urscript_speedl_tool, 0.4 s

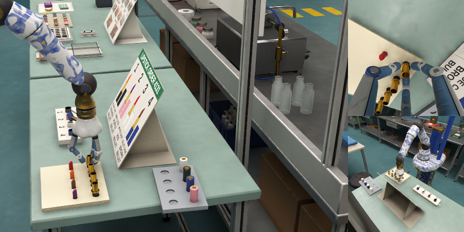R -263 838 1459, 0 100 0, 97 0 24, 26, tips 0 -21 147, 18 11 147, -18 11 147. Base. Camera 883, 0 43 90, 100 0 0

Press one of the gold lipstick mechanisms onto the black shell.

speedl(in_tool([0.000, -0.001, 0.001, 0.00, 0.00, 0.00]), a=5)
rq_move(227)
set_thumb([0.000, 0.012, 0.001])
set_index([-0.012, -0.008, 0.000])
set_middle([0.012, -0.006, 0.001])
set_base([0.000, 0.000, 0.000])
